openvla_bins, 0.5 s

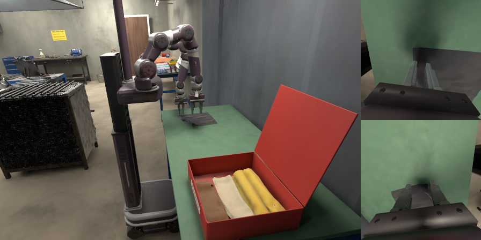R 109 -56 1358, 3 92 40, -99 8 -9, 46. L 6 -63 1618, 3 92 39, 99 -8 10, 22. Base. Camera 631, -4 -92 -40

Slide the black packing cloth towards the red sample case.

136 128 137 128 128 128 125 133 117 125 128 128 128 124 128 128 128
